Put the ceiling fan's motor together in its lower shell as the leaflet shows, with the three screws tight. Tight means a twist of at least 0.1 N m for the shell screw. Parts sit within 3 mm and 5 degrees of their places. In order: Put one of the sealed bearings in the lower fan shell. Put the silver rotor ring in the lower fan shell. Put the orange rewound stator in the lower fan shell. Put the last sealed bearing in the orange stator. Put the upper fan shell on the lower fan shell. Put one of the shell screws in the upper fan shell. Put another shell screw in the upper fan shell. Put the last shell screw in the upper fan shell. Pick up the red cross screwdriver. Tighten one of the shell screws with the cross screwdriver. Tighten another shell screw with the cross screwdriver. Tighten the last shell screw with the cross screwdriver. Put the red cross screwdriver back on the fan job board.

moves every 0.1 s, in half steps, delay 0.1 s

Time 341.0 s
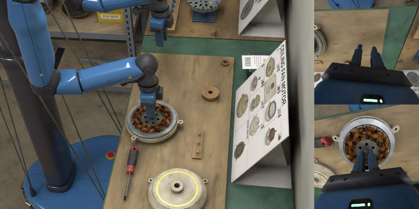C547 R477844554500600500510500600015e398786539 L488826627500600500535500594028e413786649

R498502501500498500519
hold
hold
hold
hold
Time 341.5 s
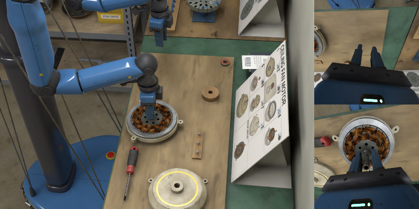C547 R477844554500600500509500600034e398786539 L487826628500600500535500594028e412786649

hold
R498492499 L508502500500500500522
R498470499 L526508503
R501446498 L549516502500498500500
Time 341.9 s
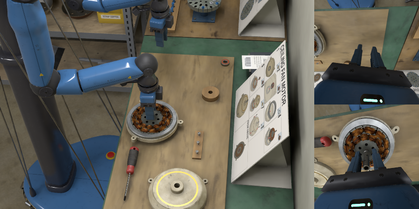C547 R476843554500600500509500600034e398786539 L489827628500600500535500594028e415786648

R502426494 L571526504
R506426477 L586532504
R509456442500496500500 L588532504
R512482416500492500500 L590530505
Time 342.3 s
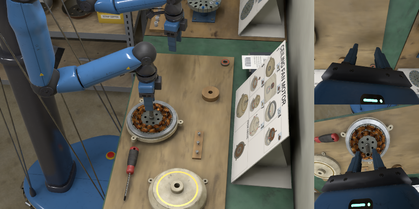C547 R477829550501600500509500600034e399786540 L505833628500600500534500594050e430785645

R512494406499492502500 L588530504501498498500
R513496404499492502500 L588530504
R513496404498492499500 L588532504
R515496405498494499500 L588532504
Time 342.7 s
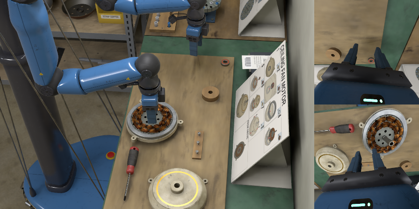C547 R480827529500600501502499600034e403786540 L525841629500600500533500594050e449781642

R515496405498494499500 L590532505
R513498410498492499500 L583530505501498498500
R512498424498494499500 L565526503
R507498442498496501500 L547524502
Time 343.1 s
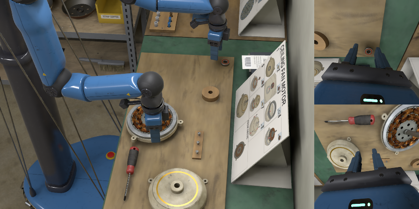C547 R483826509500600501497499600034e411786537 L543848630499600500532500595050e468772641

R504498462 L527522501
R502498476498498499500 L510516501
hold
hold
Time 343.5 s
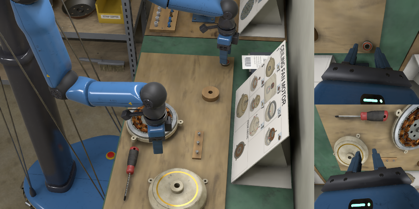C547 R484826502500600500495500600034e413785536 L549852630500600500532500595050e473768640

R500498500500500500500
hold
R500500500 L500506500
L499518502
